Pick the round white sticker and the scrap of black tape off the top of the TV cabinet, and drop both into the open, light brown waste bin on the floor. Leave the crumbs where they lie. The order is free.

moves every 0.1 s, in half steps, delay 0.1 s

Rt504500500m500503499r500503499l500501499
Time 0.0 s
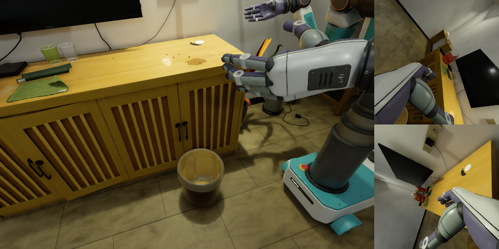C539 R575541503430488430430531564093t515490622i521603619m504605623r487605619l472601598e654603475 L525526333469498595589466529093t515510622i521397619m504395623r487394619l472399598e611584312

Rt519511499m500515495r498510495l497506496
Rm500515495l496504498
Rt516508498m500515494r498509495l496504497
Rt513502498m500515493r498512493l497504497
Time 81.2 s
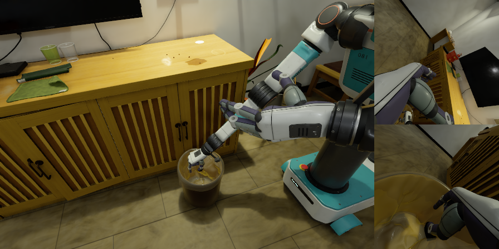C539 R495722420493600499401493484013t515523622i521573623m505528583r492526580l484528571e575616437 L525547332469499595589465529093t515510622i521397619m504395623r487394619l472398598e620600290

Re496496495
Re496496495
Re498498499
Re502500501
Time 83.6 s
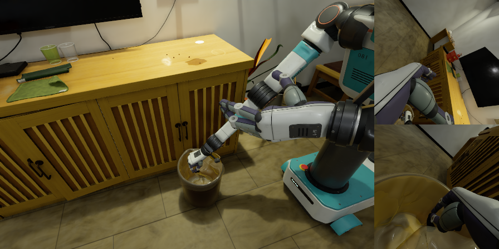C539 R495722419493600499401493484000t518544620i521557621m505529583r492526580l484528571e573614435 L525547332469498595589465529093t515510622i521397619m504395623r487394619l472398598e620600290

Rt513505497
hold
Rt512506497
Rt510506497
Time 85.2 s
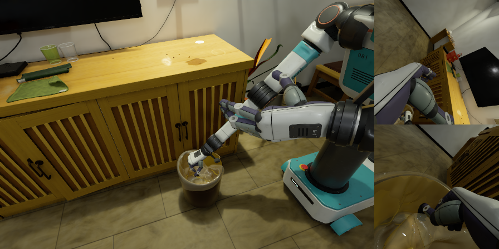C539 R495722419493600499401493484000t549549614i521549618m505528583r492526580l484528571e573614435 L525547332469498595589465529093t515510622i521397619m504395623r487394619l472398598e620600290

hold
hold
hold
hold
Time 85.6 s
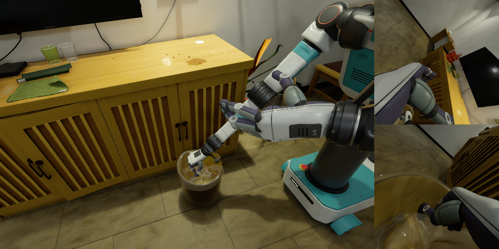C539 R495722419493600499401493484000t549549614i521549618m505528583r492526580l484528571e573614435 L525547332469498595589465529093t515510622i521397619m504395623r487394619l472398598e620600290

hold
hold
Rt483489508i500513504
Ri500515504
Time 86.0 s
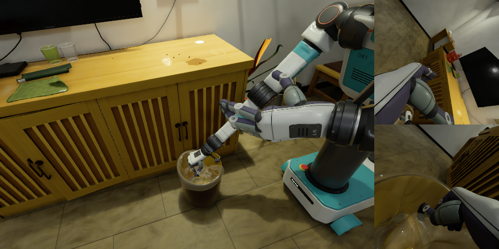C539 R495722419493600499401493484000t549549614i521549619m505528583r492526580l484528571e573614435 L525547332469498595589465529093t515510622i521397619m504395623r487394619l472398598e620600290

Rt483492506i500513503
Rt484498502i500506501
Rt483501501
Rt487501500
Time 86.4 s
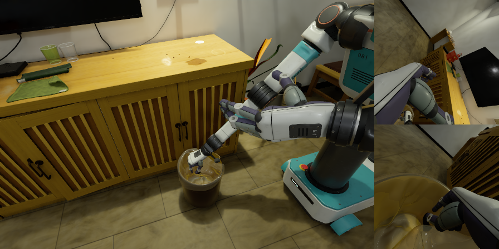C539 R495722419493600499401493484000t525539622i521564623m505528583r492526580l484528571e573614435 L525547332469498595589465529093t515510622i521397619m504395623r487394619l472398598e620600290

hold
hold
hold
hold
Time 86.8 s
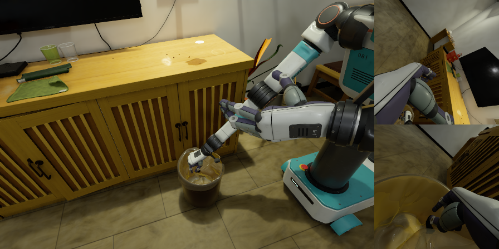C539 R495722419493600499401493484000t517540622i521565623m505528583r492526580l484528571e573614435 L525547332469498595589465529093t515510622i521397619m504395623r487394619l472398598e620600290

hold
hold
Rt501513493
Rt505529481
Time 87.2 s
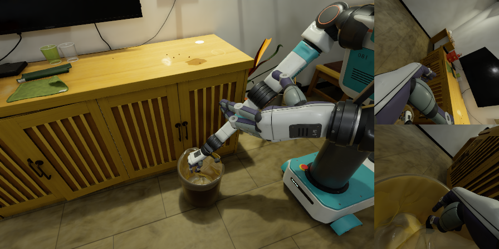C539 R495722419493600499401493484000t517540622i521565623m505528583r492526580l484528571e573614435 L525547332469498595589465529093t515510622i521397619m504395623r487394619l472398598e620600290

Rt506532477
Rt506528473
Rt505522476
hold
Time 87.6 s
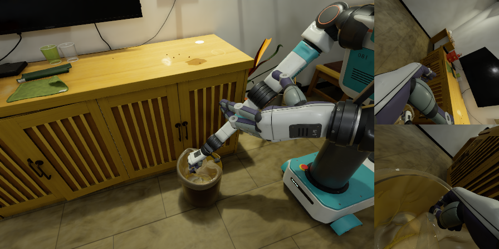C539 R495722419493600499401493484000t522564607i521573624m505529583r492526580l484528571e573614435 L525547332469498595589465529093t515510622i521397619m504395623r487394619l472398598e620600290

Rt503516482
Rt503515484
hold
hold
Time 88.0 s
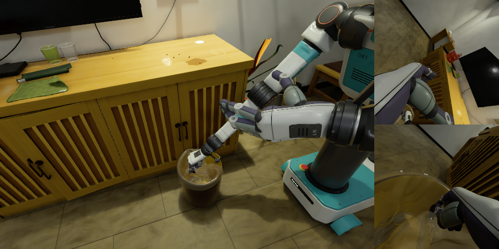C539 R495722419493600499401493484000t523566605i521575624m505529583r492526580l484528571e573614435 L525547332469498595589465529093t515510622i521397619m504395623r487394619l472398598e620600290

hold
Rt503515483
hold
hold
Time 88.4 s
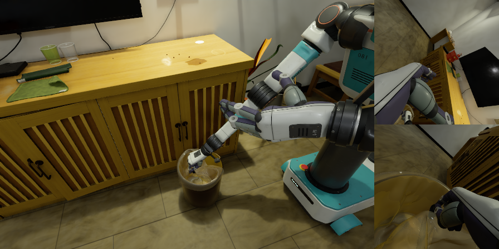C539 R495722419493600499401493484000t523566605i521575624m505529583r492526580l484528571e573614435 L525547332469498595589465529093t515510622i521397619m504395623r487394619l472398598e620600290

hold
hold
hold
Rt502502498
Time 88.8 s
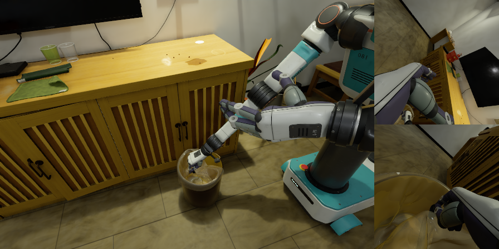C539 R495722419493600499401493484000t523566605i521575624m505529583r492526580l484528571e573614435 L525547332469498595589465529093t515510622i521397619m504395623r487394619l472398598e620600290

Rt508499500
Rt508500499
Rt508502498
Rt506503497
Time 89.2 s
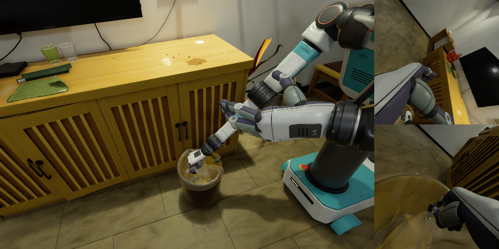C539 R495722419493600499401493484000t529562607i521570623m505528583r492526580l484528571e573614435 L525547332469498595589465529093t515510622i521397619m504395623r487394619l472398598e620600290

Rt505503497
Rt505502498
Rt504502498
Rt504501498
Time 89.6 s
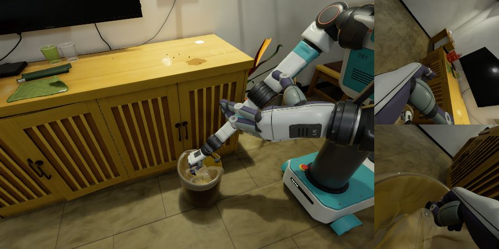C539 R495722419493600499401493484000t536564605i521566623m505528583r492526580l484528571e573614435 L525547332469498595589465529093t515510622i521397619m504395623r487394619l472398598e620600290

hold
Rt502500499
hold
Rt501500500
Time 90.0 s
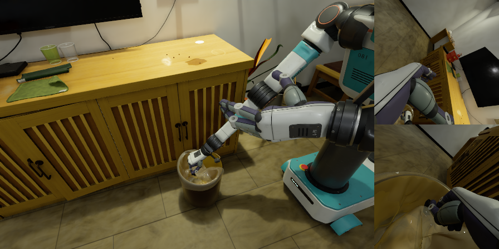C539 R495722419493600499401493484000t540565604i521565623m505528583r492526580l484528571e573614435 L525547332469498595589465529093t515510622i521397619m504395623r487394619l472398598e620600290

hold
Rt481486513i500507500
Rt480474517
Rt481474513i500507500
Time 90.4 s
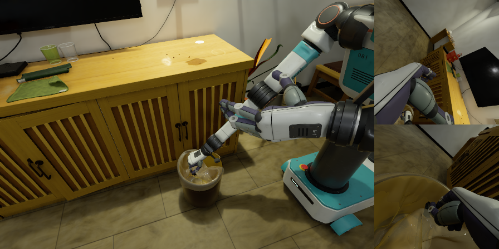C539 R495722419493600499401493484000t537562607i521567623m505528583r492526580l484528571e573614435 L525547332469498595589465529093t515510622i521397619m504395623r487394619l472398598e620600290

Rt491469508
Rt495465505
Rt497469502
Rt499480500
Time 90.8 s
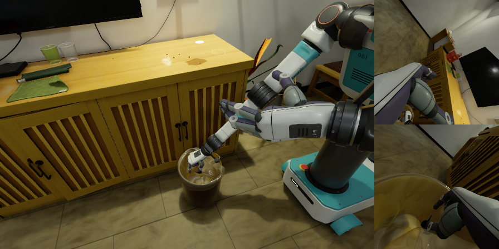C539 R495722419493600499401493484018t517518624i521573623m505528583r492526580l483528571e573614435 L525547332469498595589465529093t515510622i521397619m504395623r487394619l472398598e620600290

Rt499486499
Rt498485499
Rt498486499
Rt499491499
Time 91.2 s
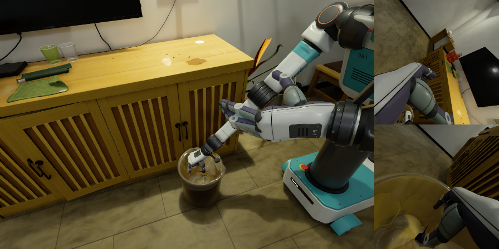C539 R495722419493600499402493484040t515496623i521573623m505528583r492526580l483528571e573614435 L525547332469498595589465529093t515510622i521397619m504395623r487394619l472398598e620600290

hold
hold
hold
hold
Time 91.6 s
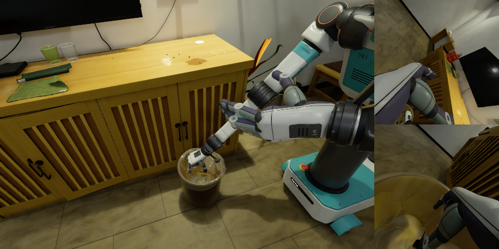C539 R495722419493600499402493484046t515490622i521573623m505528583r492526580l483528571e573614435 L525547332469498595589465529093t515510622i521397619m504395623r487394619l472398598e620600290

hold
hold
R495492502501500503500
R498484499502500501500
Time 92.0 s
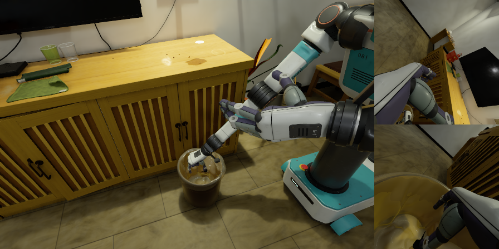C539 R494722419493600499402493484046t515490622i521573623m505528583r492526580l483528571e573614435 L525547332469498595589465529093t515510622i521397619m504395623r487394619l472398598e620600290

R504482497
R505482496
R502480496
R501480498
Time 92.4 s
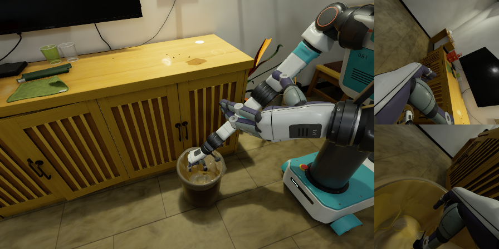C539 R495718419493600500402493484046t515490622i521573623m505528583r492526580l483528571e580619445 L525547332469498595589465529093t515510622i521397619m504395623r487394619l472398598e620600290

hold
R500496500
hold
hold
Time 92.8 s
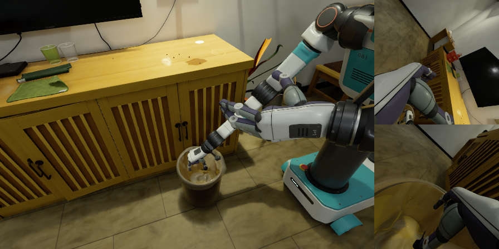C539 R495716418493600500402493484046t515490622i521573623m505528583r492526580l483528571e582620448 L525547332469498595589465529093t515510622i521397619m504395623r487394619l472398598e620600290

hold
hold
hold
R498498499 L500500500
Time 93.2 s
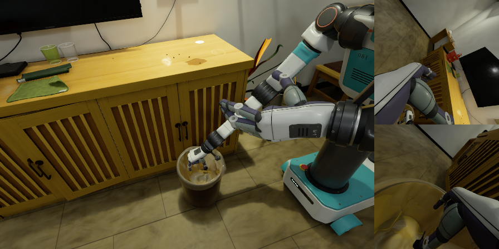C539 R495716418493600500402493484046t515490622i521573623m505528583r492526580l483528571e582620449 L525547332469498595589465529093t515510622i521397619m504395623r487394619l472398598e620600290

R498496499e502506514 L500506500
Re507518526 L500516500e502514492
Re512530533 L500524500e504520488
Re512536538 L500528500e502526488
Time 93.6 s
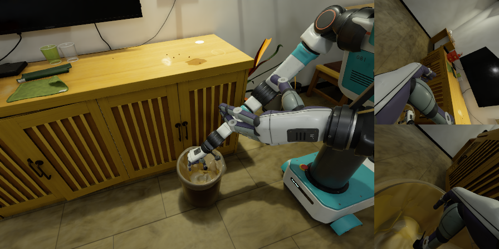C539 R495716418493600500401493484046t515490622i521573623m505528583r492526580l483528571e582622451 L525550332469499595589465529093t515510622i521397619m504395623r487394619l472398598e620602290

Re511538540 L500532500e499532488
R500496500e509540539 L500534500e497534487
Re508540536 L500534500e497536487
R500498500e507536531 L500534500e497534487
